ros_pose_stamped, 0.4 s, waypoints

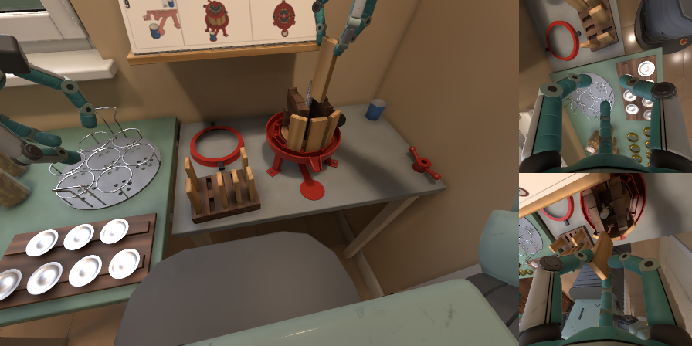R 514 -248 366, -4 18 -98, -74 -66 -9, 31, tips 0 -29 146, 11 6 140, -23 16 146. L 365 204 328, 21 -24 -95, -96 -25 -15, 48, tips 0 32 146, 28 -16 147, -28 -16 147. Base. Head -11 51. Camera 99 -14 524, 61 -12 -78, -19 -98 0
right_pose: {position: {x: 0.5137, y: -0.2477, z: 0.3657}, orientation: {x: -0.911, y: 0.402, z: 0.054, w: 0.075}}
right_gripper: {position: 0.0308}
right_thumb: {thumb_x: 0.0000, thumb_y: -0.0289, thumb_z: 0.1464}
right_index: {index_x: 0.0109, index_y: 0.0062, index_z: 0.1401}
right_middle: {middle_x: -0.0235, middle_y: 0.0165, middle_z: 0.1460}
left_pose: {position: {x: 0.3653, y: 0.2044, z: 0.3284}, orientation: {x: 0.775, y: -0.610, z: 0.161, w: 0.029}}
left_gripper: {position: 0.0480}
left_thumb: {thumb_x: 0.0000, thumb_y: 0.0319, thumb_z: 0.1461}
left_index: {index_x: 0.0278, index_y: -0.0160, index_z: 0.1468}
left_middle: {middle_x: -0.0276, middle_y: -0.0163, middle_z: 0.1466}
base: {forward: 0.0000, left: 0.0000, turn_left: 0.000}
head: {pan: -0.195, tilt: 0.891}

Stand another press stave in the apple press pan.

right_pose: {position: {x: 0.5766, y: -0.3434, z: 0.3067}, orientation: {x: -0.924, y: 0.372, z: 0.054, w: 0.071}}
right_gripper: {position: 0.0158}
right_thumb: {thumb_x: 0.0000, thumb_y: -0.0161, thumb_z: 0.1418}
right_index: {index_x: 0.0111, index_y: 0.0062, index_z: 0.1403}
right_middle: {middle_x: -0.0129, middle_y: -0.0010, middle_z: 0.1390}
left_pose: {position: {x: 0.3655, y: 0.2043, z: 0.3283}, orientation: {x: 0.775, y: -0.610, z: 0.161, w: 0.029}}
left_gripper: {position: 0.0475}
left_thumb: {thumb_x: 0.0000, thumb_y: 0.0317, thumb_z: 0.1459}
left_index: {index_x: 0.0278, index_y: -0.0159, index_z: 0.1469}
left_middle: {middle_x: -0.0280, middle_y: -0.0158, middle_z: 0.1461}
base: {forward: -0.0001, left: 0.0001, turn_left: 0.000}
